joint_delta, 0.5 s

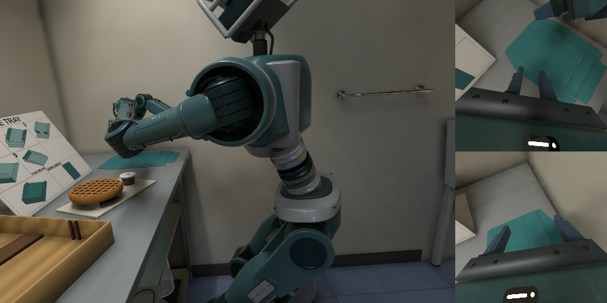R joints 60 0 10 57 -4 -71 -17, 749 -281 921, 71 -2 -71, 8 -99 11, 90. L joints 73 -5 -65 60 45 -62 14, 635 -137 914, 56 -41 -73, -68 -72 -12, 30. Torso joints 319. Base. Camera -123 761 1147, 31 -91 -26, -95 -31 -6

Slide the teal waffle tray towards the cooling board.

R475519552467572528475500 L437397471478340463809500 B500500500
